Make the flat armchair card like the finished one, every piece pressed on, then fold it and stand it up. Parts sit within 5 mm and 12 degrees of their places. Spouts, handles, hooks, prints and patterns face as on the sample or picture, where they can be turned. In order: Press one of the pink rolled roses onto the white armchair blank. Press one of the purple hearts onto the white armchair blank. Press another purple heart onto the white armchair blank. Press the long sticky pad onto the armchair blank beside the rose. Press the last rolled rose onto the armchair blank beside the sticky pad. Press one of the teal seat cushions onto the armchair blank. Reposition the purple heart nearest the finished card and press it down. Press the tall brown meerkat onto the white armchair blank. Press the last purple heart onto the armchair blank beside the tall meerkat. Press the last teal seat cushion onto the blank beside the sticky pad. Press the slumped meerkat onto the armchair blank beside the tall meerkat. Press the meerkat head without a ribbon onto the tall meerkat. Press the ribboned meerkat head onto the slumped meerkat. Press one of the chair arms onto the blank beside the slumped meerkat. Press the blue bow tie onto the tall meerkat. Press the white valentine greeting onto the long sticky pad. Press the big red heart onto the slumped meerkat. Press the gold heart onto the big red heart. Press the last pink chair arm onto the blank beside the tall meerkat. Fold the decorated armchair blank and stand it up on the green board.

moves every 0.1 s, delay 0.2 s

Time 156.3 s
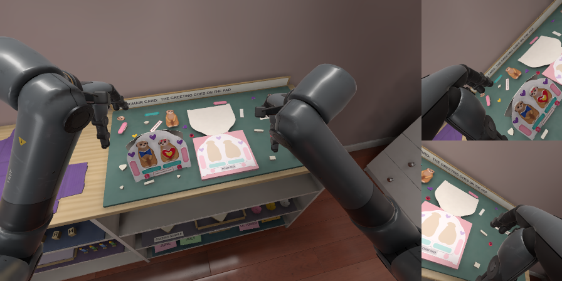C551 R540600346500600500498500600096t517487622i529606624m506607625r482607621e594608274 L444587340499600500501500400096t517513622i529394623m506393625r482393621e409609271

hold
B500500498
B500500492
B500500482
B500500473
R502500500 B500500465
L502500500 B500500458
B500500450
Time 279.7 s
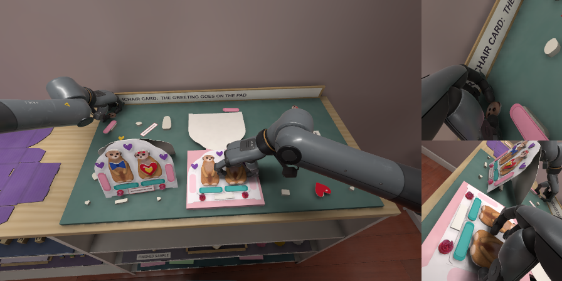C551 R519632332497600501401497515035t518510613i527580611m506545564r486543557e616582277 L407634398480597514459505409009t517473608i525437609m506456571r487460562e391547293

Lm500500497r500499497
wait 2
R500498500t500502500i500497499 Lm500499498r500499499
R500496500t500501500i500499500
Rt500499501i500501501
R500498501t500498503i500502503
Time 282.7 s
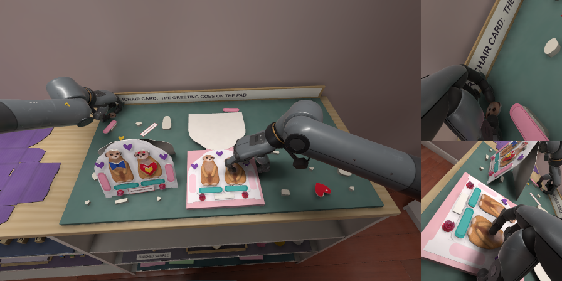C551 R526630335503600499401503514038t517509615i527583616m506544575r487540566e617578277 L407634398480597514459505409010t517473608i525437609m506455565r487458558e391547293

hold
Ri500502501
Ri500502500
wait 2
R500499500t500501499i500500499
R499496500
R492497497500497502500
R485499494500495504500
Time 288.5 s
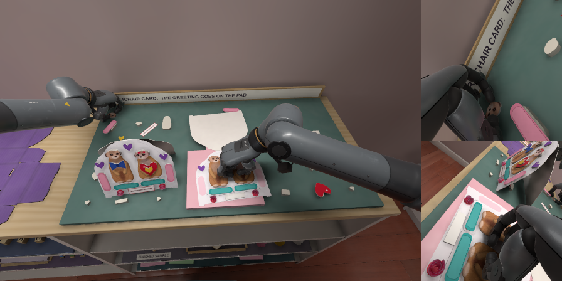C551 R518633332506600501400506505001t517533608i525557609m506544575r487540567e612582282 L407634398480597514459505409010t517473608i525437609m506455565r487458558e391547293

R499494501t500484501i501516500
R500494501t500489501
R501496505500498500500t500494500
R502499509500495501500
R502500512500494502500
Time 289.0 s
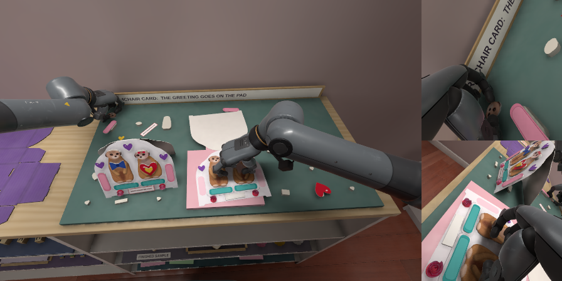C551 R518630332506600501400506505025t517518608i527575609m506544575r487540567e612581282 L407634398480597514459505409010t517473608i525437609m506455565r487458558e391547293

R502500512499494502500
R502499512499494501500
R503499512500494501500
R502499512500494502500
R502500512499494502500
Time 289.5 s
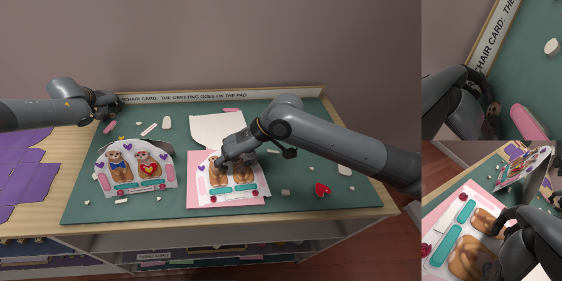C551 R519630337503600500400503494028t517516608i527577609m506544575r487540567e610581286 L407634398480597514459505409010t517473608i525437609m506455565r487458558e391547293

R502500512499494501500
R502499511500494501500
R501499507500496501500
hold
hold
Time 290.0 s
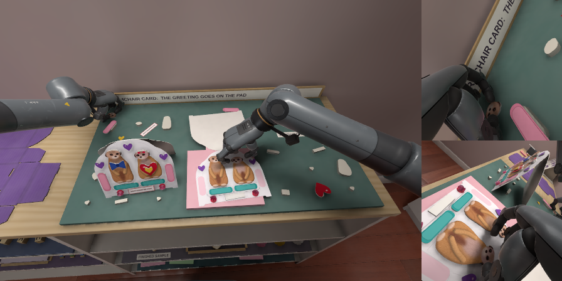C551 R520630344500600500402500482028t517516608i527577609m506544575r487540567e607581289 L407634398480597514459505409010t517473608i525437609m506455565r487458558e391547293

hold
R500504501
R500507501
R499508500
R499507500
R500507500
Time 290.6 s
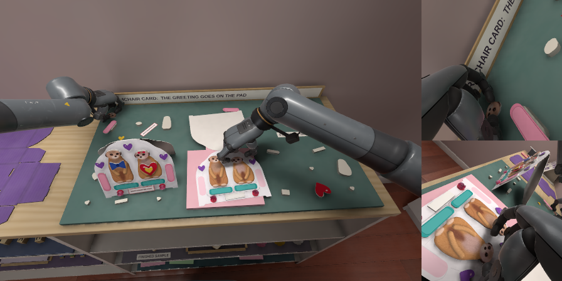C551 R520631344500600500402500481028t517516608i527577609m506544575r487540567e606582290 L407634398480597514459505409010t517473608i525437609m506455565r487458558e391547293

R500506500
hold
hold
Rt500503500i500497501
Rt500505500i500495501
Ri500495500
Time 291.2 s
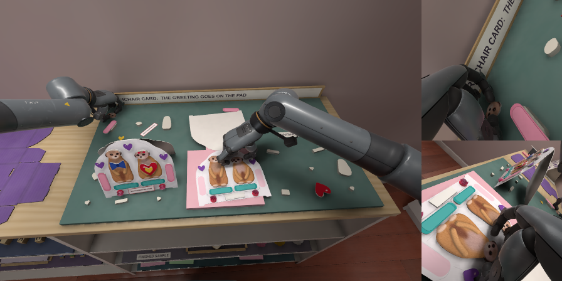C551 R520634344500600500402500481028t517516608i527576609m506544575r487540567e606583290 L407634398480597514459505409010t517473608i525437609m506455565r487458558e391547293

Rt500504500i500495500
Rt500498500i499495500
Ri499495500
Ri500498500
Rt500502499
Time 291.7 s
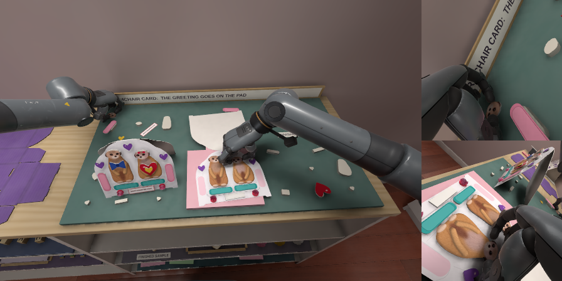C551 R520634344500600500402500481021t517520608i526570609m506544575r487540567e606583290 L407634398480597514459505409010t517473608i525437609m506455565r487458558e391547293

Rt500504499i500498499m500500497r500500498
Rr500500497
Rt501505499i500496498m500500497
Ri499494498m500500497r500500497
Rt500505499m500500497r500500497
Ri499493498m500500497
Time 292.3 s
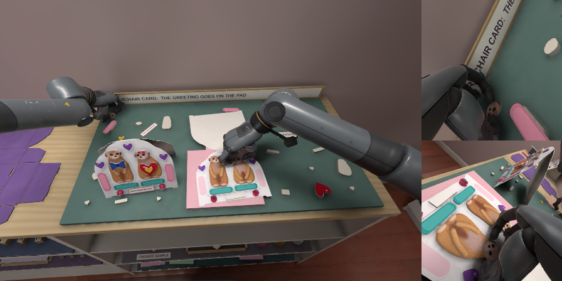C551 R520634344500600500402500481020t517520608i526570609m506544572r487540564e606583290 L406634398480597514459505409010t517473608i525437609m506455565r487458558e391547293

Rm500500497r500500497
R500500500
R499500500m500500497r500500497
R497500500500501500500e500497502
R494500499500503500500t501503499i500495498m500500497r500501498
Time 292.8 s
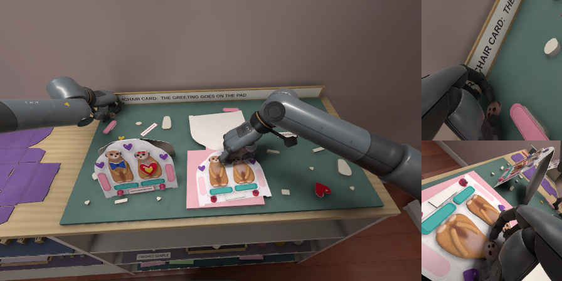C551 R520634344500600500402500481020t517520608i526569609m506544567r487540560e606583290 L407634398480597514459505409010t517473608i525437609m506455565r487458558e391547293

R493500498500504500500t501501499i500496499m500501499
R493500498500504500500r500502500
R493500498500504500500m500500502r500501501
R494500498500503501500r500500502
R496500499500502501500
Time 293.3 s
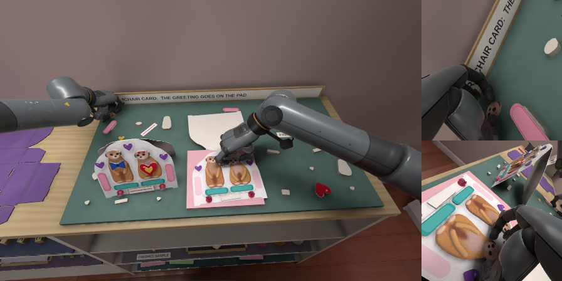C551 R518633343500600500401500487020t517520608i526569609m506545565r487541558e606582290 L407634398480597514459505409010t517473608i525437609m506455565r487458558e391547293

R498501500500501500500
hold
Rt501502499m500500501
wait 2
R500502501t501504499i500494498
R500504501t501507498i499491497m500500499r500501499
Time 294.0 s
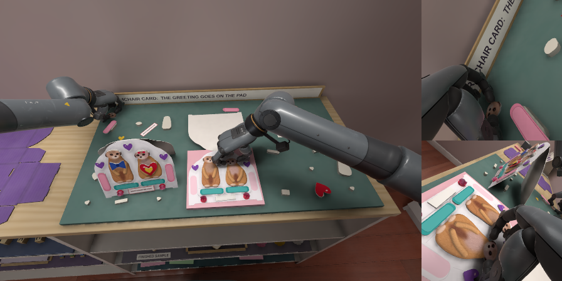C551 R516634343500600500401500490020t517520608i526569609m506544567r487541559e606583290 L407634398480597514459505409010t517473608i525437609m506455565r487458558e391547293

Rt501509497i499489495m500500498r500501498
Rt501511497i499488495m500500497
R500503500501500497500t501512496i499487494r500501498
R500503500501500495500m500501498
R500503500501500495500i499488495
R500503500501500496500t502512496
R500503500501500497500
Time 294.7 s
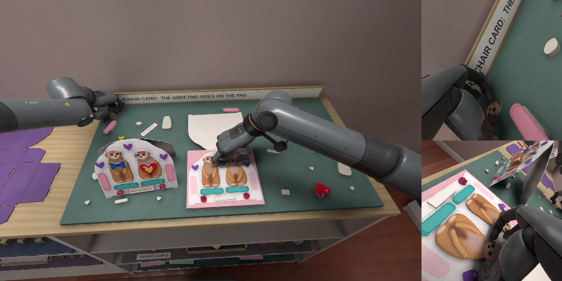C551 R516634343504600501401504490020t517520609i526569608m506545564r486543557e605583291 L407634398480597514459505409010t517473608i525437609m506455565r487458558e391547293

hold
hold
R501502501
R501500501t503510496i499491497
R501499501499500503500t503509496i499492497
R501500501498500507500t503508497
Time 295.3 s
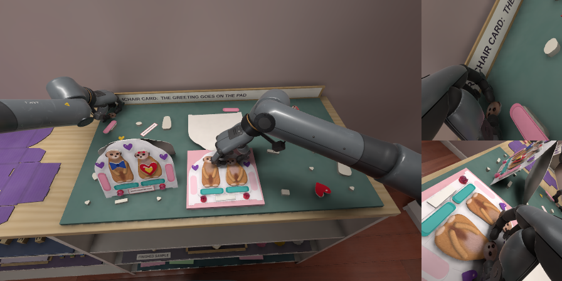C551 R516633343507600502401507490020t516520609i526569608m506545564r486543557e605582291 L407634398480597514459505409010t517473608i525437609m506455565r487458558e391547293

R499500502498500505500t502504498i499495498
R497500503499500502500t502502498i500497499
Rm500499501r500499501
R499501501i500496499m500499502r500499502
Rt500501499
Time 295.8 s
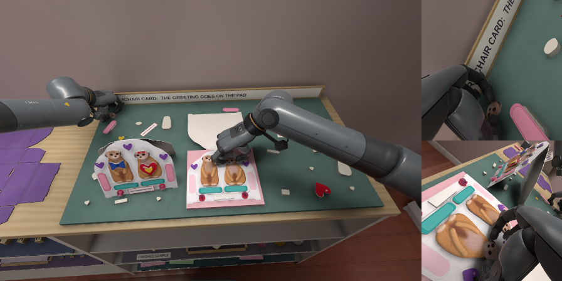C551 R515633344500600500400500490020t518521608i526570609m506545564r486543557e605583290 L407634398480597514459505409010t517473608i525437609m506455565r487458558e391547293

Rm500500502
Rr500500501
hold
Rt500502499i499495498m500500501r500500501
R501500499t500505498i499493497
R503500499t500506498i499491497m500500499r500500499
R503502499t501508498i499490497m500500498r500500498
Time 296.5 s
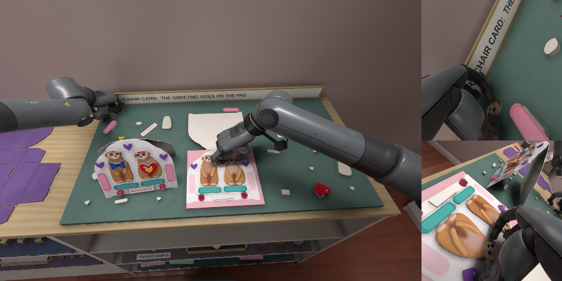C551 R515633344500600500400500490020t518521608i526570609m506544566r487542559e605583290 L407634398480597514459505409010t517473608i525437609m506455565r487458558e391547293

R501505500m500500497
Rt502508497i499489496r500501498
Rt502510497i499488495
R500505500501500496500t502512496i499486494
R500504500501500493500t503514495i499485493
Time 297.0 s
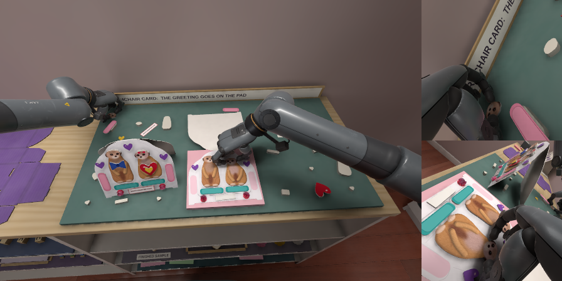C551 R516634344500600500400500490020t517521608i526569609m506544564r487542557e606583290 L407634398480597514459505409010t517473608i525437609m506455565r487458558e391547293

R500504500501500492500t503516495i499484493
R500504499502499492500t503518493i499483493
R500504500502499492500m500501499
R500505500501500492500
hold
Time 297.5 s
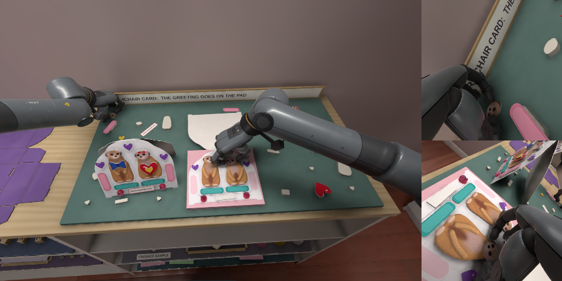C551 R516633344510600503401510490019t516521609i526569608m506544564r486543557e604582292 L407634398480597514459505409010t517473608i525437609m506455565r487458558e391547293

hold
R500506499500500498500
Rt506517493i499485494
hold
Rt506516493i499486494
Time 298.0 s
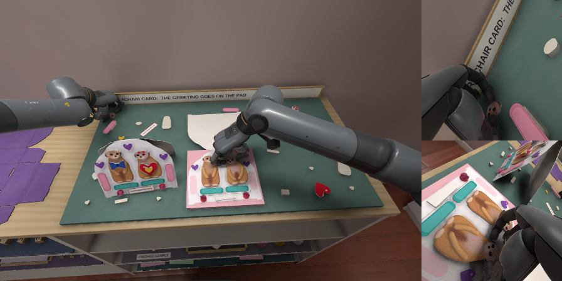C551 R515633344515599504402515490020t515521609i526568609m506545563r486543557e603581294 L406634398480597514459505409010t517473608i525437609m506455565r487458558e391547293

Rt505515494i499487495
R500504499t505514494
R500503499t504514494i499488496
R500501499t504513494
R500499499t503513495
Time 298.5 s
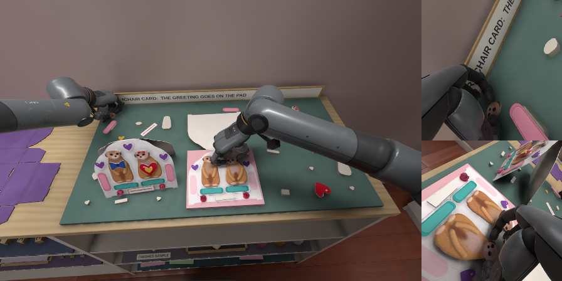C551 R516633344515599504402516490019t517521609i526568609m506545563r486543557e603581294 L406634398480597514459505409010t517473608i525437609m506455565r487458558e391547293

R500498500
R500498500t502508497i499491497
Rt502504498i500494498
R499499501
Rt501503498m500500501
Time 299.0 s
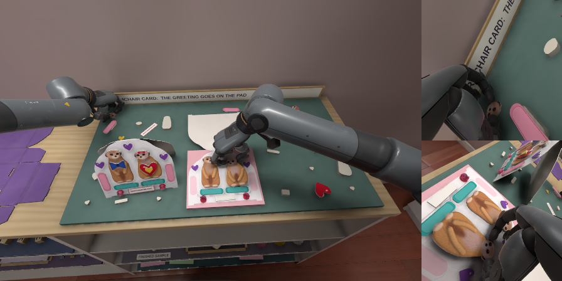C551 R516632343517599504402517490018t518522608i526569610m506545563r486543557e603580294 L407634398480597514459505409010t517473608i525437609m506455565r487458558e391547293

Rr500500501
Rm500499502r500499501
R500501501500500503500t500503499m500499502
R499501502500499507500r500499501
R499501502500498508500
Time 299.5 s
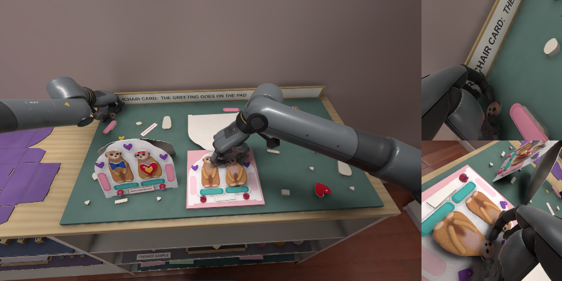C551 R515632343516599504402516490018t518522608i526569610m506545564r486542557e603580294 L407634398480597514459505409010t517473608i525437609m506455565r487458558e391547293

R499501502500498508500t501502499m500500501r500500501
R499502502500499508500
R499501503500499508500i500495498m500500501r500500501
R499501502
R500501501m500500501
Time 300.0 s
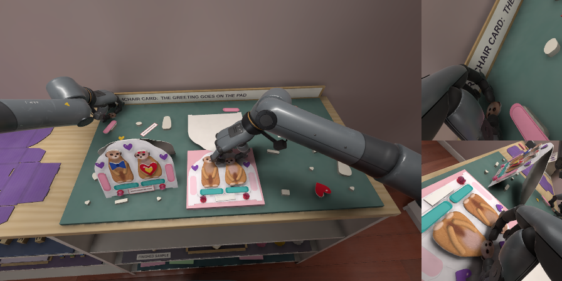C551 R514632344501600504401502488018t518522608i526569610m506544566r487542559e605582291 L407634398480597514459505409010t517473608i525437609m506455565r487458558e391547293

Rt500502499r500500501
R500501500
hold
hold
R499501501
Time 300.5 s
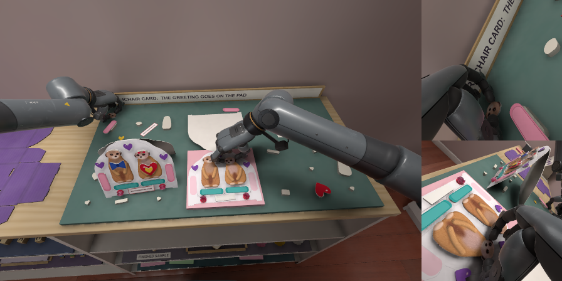C551 R514633344499600504401499487018t518522608i526569610m506544567r487542560e605583290 L407634398480597514459505409010t517473608i525437609m506455565r487458558e391547293

R498502501
R499502500
hold
hold
hold
hold
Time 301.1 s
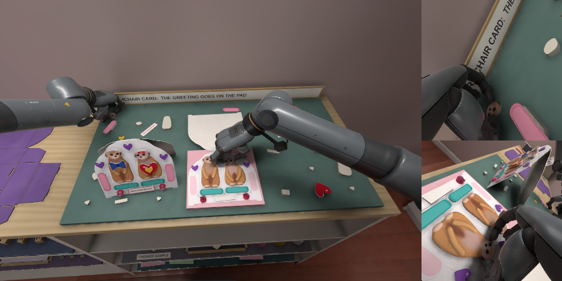C551 R514633345498600504401499487018t518522608i526568610m506544567r487542560e605584290 L407634398480597514459505409010t517473608i525437609m506455565r487458558e391547293

hold
R500501501
hold
Rt500503498i499495497r500500499
Rt500504498i499494497m500500499
Rt500503499m500500498r500500498
Rt500502499i499496499m500500499r500500499
Rt500501500i500499500r500500501
Rt500499500i500501500m500500501r500500501
Rt500498500i500502500
Rt500497500i500503500m500500501
Rt500497500i500503500
Rt500499500i500503500m500500503r500499503
hold
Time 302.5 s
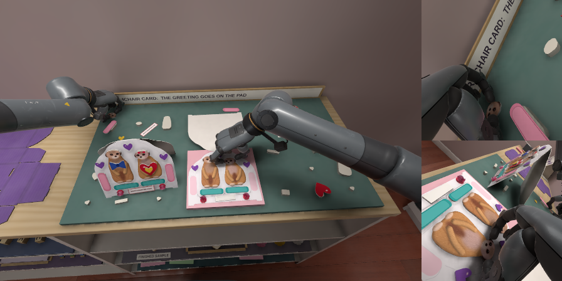C551 R514633345499600504401499487021t517520608i526571609m506544567r487542559e605584290 L407634398480597514459505409010t517473608i525437609m506455565r487458558e391547293

Ri500502500
hold
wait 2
R500496500
R501492499
R509493494500500498500m500499502r500500502
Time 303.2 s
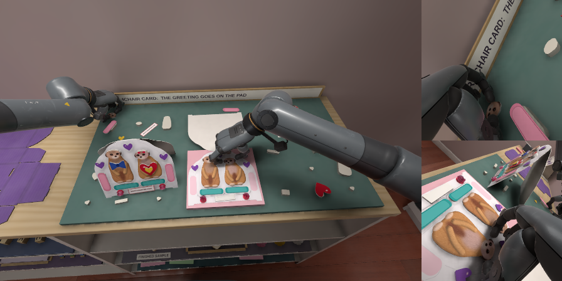C551 R514633345499600504401499487023t517519608i526574609m506544569r487541562e605584290 L407634398480597514459505409010t517473608i525437609m506455565r487458558e391547293

R518498488500500496500m500499504r500500503
R522500486501500496500m500500504r500499503
R521501487501500496500t500500499m500500503r500499503
R513503492
R504505497i500499500m500500501r500500501
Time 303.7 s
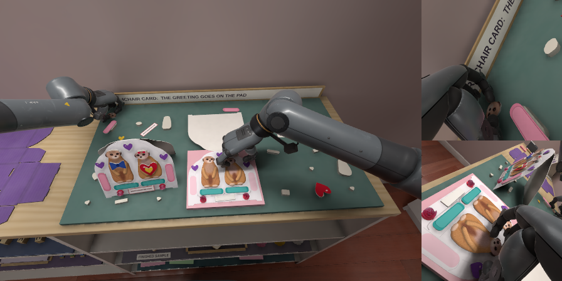C551 R521631340503600505401504487023t517519608i526574609m506543573r487541565e610580286 L407634398480597514459505409010t517473608i525437609m506455565r487458558e391547293

R500506500
R500507501
hold
R501505501i500501501
hold
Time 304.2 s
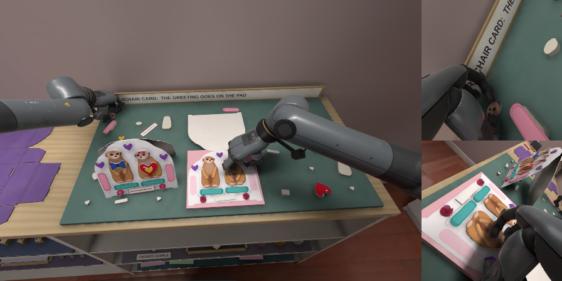C551 R524633338505600506401505487022t517519607i526572608m506544574r487540566e612580284 L407634398480597514459505409010t517473608i525437609m506455565r487458558e391547293

hold
R502498501t500502500i500499502 L500496501
R503492503499503499500t500501500i500500501e503492502 L500491500e500489500
R508486510500512499500t500504499i500497499m500500498r500500498 L505482496500504500500e499482497
R515483517500522500500t500504499i500496498m500500497r500500497 L511477490500510500500t501497498i500504499m500501501r500500501e497480494
R519487519500527501500t500501500i500498500m500500501r500500501 L518480482500518500500m500501502r500501502
